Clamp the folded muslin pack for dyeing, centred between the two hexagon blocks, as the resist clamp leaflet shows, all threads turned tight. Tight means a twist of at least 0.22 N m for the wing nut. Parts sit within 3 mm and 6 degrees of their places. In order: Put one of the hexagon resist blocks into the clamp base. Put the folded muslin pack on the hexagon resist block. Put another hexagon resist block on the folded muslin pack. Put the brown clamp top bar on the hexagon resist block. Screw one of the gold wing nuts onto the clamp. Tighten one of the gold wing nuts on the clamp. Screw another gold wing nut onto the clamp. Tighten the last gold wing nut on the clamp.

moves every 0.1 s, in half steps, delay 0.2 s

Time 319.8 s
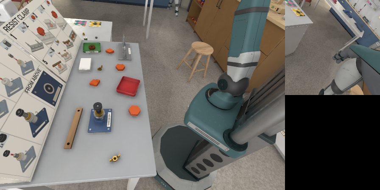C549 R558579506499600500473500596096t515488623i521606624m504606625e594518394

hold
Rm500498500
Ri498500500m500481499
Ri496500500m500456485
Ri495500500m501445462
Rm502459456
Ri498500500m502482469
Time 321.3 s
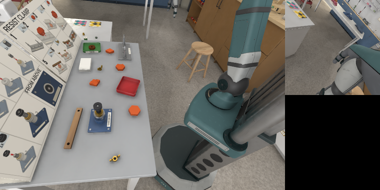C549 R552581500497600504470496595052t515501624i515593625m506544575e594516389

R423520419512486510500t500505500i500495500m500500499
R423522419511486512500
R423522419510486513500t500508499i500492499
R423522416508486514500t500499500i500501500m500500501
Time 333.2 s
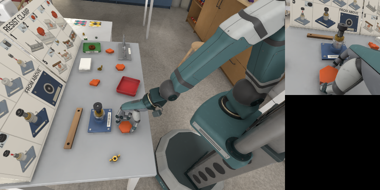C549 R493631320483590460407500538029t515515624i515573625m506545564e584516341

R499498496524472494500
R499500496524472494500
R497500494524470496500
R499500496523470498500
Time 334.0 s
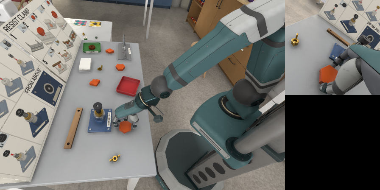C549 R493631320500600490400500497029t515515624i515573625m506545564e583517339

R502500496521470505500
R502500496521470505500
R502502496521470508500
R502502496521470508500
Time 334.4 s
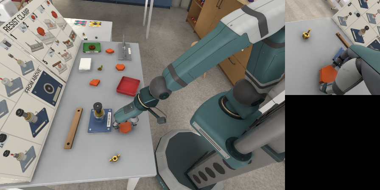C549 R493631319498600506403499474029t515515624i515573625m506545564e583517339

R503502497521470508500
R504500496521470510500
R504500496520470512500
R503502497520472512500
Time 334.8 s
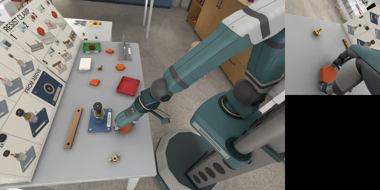C549 R493631319490598519411500454029t515515624i515573625m506545564e583517338

R504502499518474513500
R504502499514480512500
R504494502508488509500
R505472509503498506500
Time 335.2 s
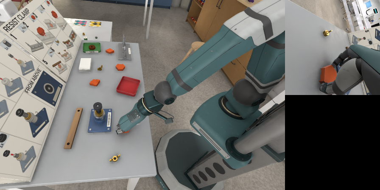C549 R493631319476593529422500437029t515515624i515573625m506545564e584516338

R509452521496506504500
R520448542490518507500
R528462559486526508500
R531474567484530510500
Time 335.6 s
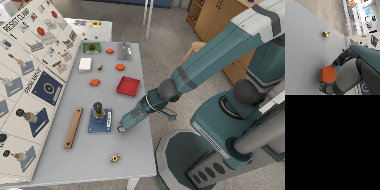C549 R494624321472591529422496437029t515515625i515573625m506545564e592513340

R531484570484530510500
R529492569484530510500
R528498564487526510500
R523500553490522510500
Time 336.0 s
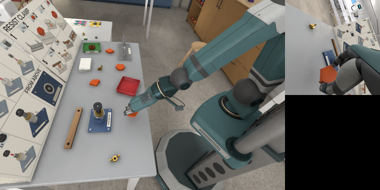C549 R501620334471593524412484456029t515515625i515573625m506545564e602511344

R516498537493516507500
R508500520
hold
R498500504
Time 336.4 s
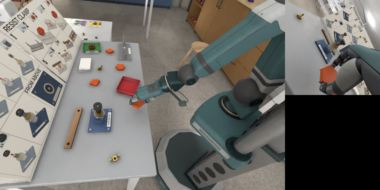C549 R505619343469593521408476470029t515515625i515573625m506545564e605510345

hold
B501500500
B508500500
B520500500
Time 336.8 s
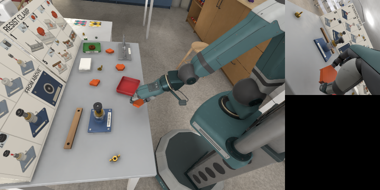C549 R505619344469593522407476470029t515515625i515573625m506545564e605510345

B533500500
B544500499
B553500499
B561500499
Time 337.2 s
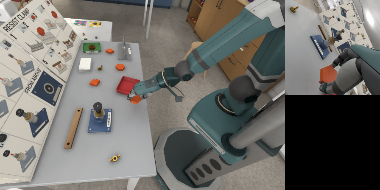C549 R500619352469593522408476470029t515515625i515573625m506545564e598510355

Rt502512498m500500499 B566500499
B567500499
B566500499
B562500499
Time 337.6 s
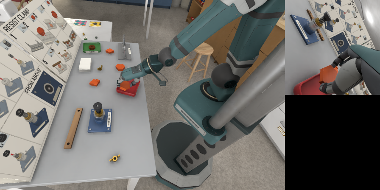C549 R485619373469593522407476470029t515515624i515573625m506545563e583510377

Rt500511499 B557500499
B548500500
B538500500
B526500500
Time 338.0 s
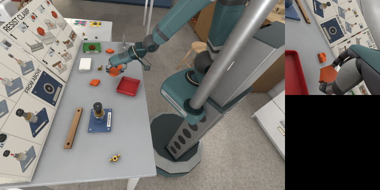C549 R471619394469593522407476471029t516515624i515573625m506545563e570510397

B513500500
B500500495
B487500484
B475500468
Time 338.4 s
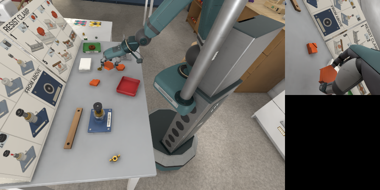C549 R466619402470593522407476471029t516515624i515573625m506545563e566510402

B465501454
R503498500 B456502441
R501500501 B450503432
R501500501 B446503427
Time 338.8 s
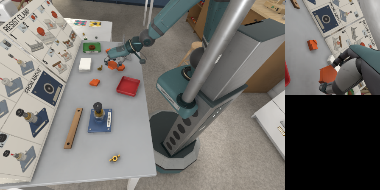C549 R473619405472593525405476480029t516515624i515573625m506545563e575510393

B444504425
B445503427
B449503433
B456502441
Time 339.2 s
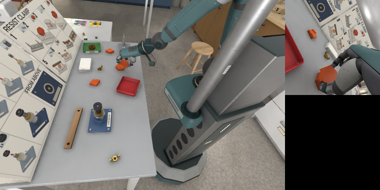C549 R490619409478593530403476501029t516515624i515573625m506545563e586510376

B465502452
R499500501 B475501467
B487501483
hold
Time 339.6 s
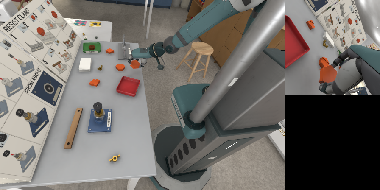C549 R503619409483593534404476517029t516515624i515573625m506545563e592510363

R500500500
hold
hold
hold
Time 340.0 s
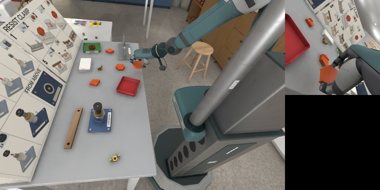C549 R504619409483593534405476518029t516515624i515573625m506545563e592510362

R500496500 B500500500
R500472503
R496444510499502499500
R485430534499506496500
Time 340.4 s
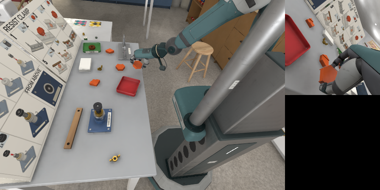C549 R504619408484593534404477518029t516515624i515573625m506545563e594510361

R472436560496510493500
R460458585493512490500
R457480597495514489500
R457494602495514489500
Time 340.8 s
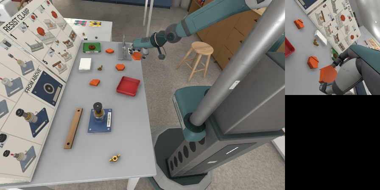C549 R500606417488594532405480523029t516515624i515573625m506545563e595510361

R456498605493514490500
R456500605493512490500
R456504605493510490500t499511498
R458518601493510490500
